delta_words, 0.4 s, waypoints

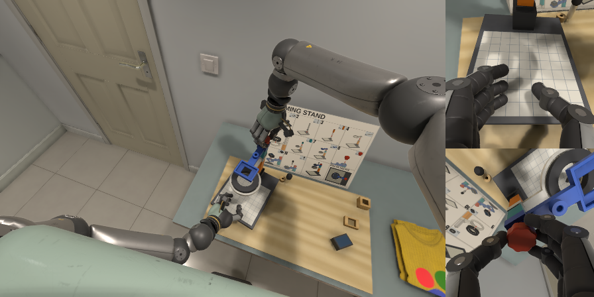R 153 580 475, -3 100 -1, -87 -3 -49, 32, tips 0 -23 144, 23 15 145, 0 26 147, -23 17 145. L 42 816 327, 48 56 67, 81 1 -58, 30, tips 0 25 144, 23 -23 147, 0 -23 147, -23 -23 146. Base. Camera 1633, 0 80 60, 100 0 0

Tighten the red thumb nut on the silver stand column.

R down 1 away 1 tipaway 1 cw 51 tipleft 1 close 15t500510497i500499500m500487497r500499500 L left 3 down 11 tipnear 1 close 1t500501500i500500500m500500500r500485504 B500500500
